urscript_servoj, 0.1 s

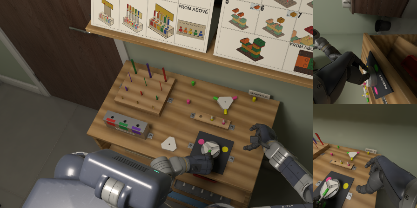R joints 58 100 -131 100 56 1 88, 505 -189 113, 0 57 -82, 100 0 0, 45, tips 15 6 125, 15 88 126, 6 44 74, -10 41 66, -22 39 60. L joints -71 -8 27 109 4 -44 -61, 398 -57 43, 73 0 -68, 0 100 0, 2, tips 15 -34 124, 16 -56 126, 6 -45 63, -10 -43 56, -22 -42 51. Torso joints 609. Base. Camera -105 -265 1445, 41 30 -86, 38 -91 -14
servoj([1.0125, 1.7534, -2.2836, 1.7483, 0.9766, 0.0143, 1.5308]) # right
rq_move(136) # right
set_thumb([0.015, 0.006, 0.125]) # right
set_index([0.015, 0.088, 0.126]) # right
set_middle([0.006, 0.044, 0.074]) # right
set_ring([-0.010, 0.041, 0.066]) # right
set_little([-0.022, 0.039, 0.060]) # right
servoj([-1.2382, -0.1453, 0.4647, 1.9044, 0.0756, -0.7725, -1.0720]) # left
rq_move(251) # left
set_thumb([0.015, -0.034, 0.124]) # left
set_index([0.016, -0.056, 0.126]) # left
set_middle([0.006, -0.045, 0.063]) # left
set_ring([-0.010, -0.043, 0.056]) # left
set_little([-0.022, -0.042, 0.051]) # left
set_torso([0.609])
set_base([0.000, 0.000, 0.0000])

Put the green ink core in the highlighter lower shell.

set_middle([0.006, 0.044, 0.073]) # right
set_little([-0.022, 0.039, 0.059]) # right
rq_move(236) # left
set_thumb([0.015, -0.029, 0.124]) # left
set_index([0.015, -0.062, 0.126]) # left
set_middle([0.006, -0.044, 0.064]) # left
set_ring([-0.010, -0.042, 0.058]) # left
set_little([-0.021, -0.041, 0.053]) # left
